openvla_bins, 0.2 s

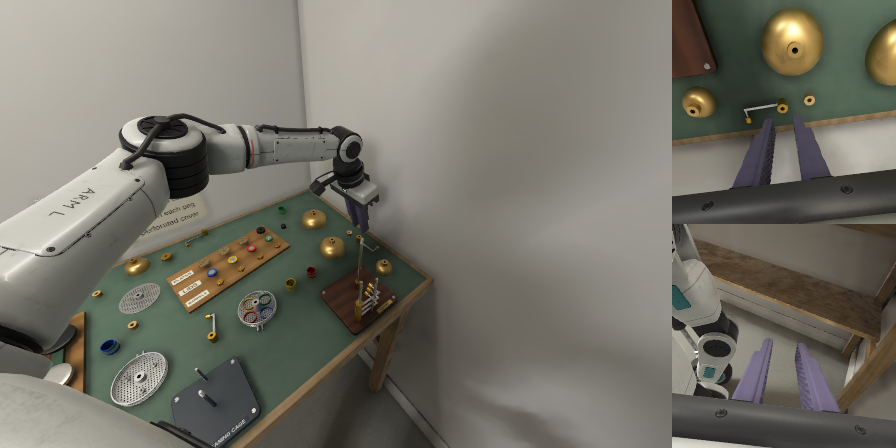R 213 495 433, -78 7 63, 49 -56 67, 30. L 69 2 679, 21 63 75, -63 -50 60, 24. Base. Camera 1360, 0 -77 -64

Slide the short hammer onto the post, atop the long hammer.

128 128 128 128 128 128 60 128 128 128 128 128 128 48 128 128 128
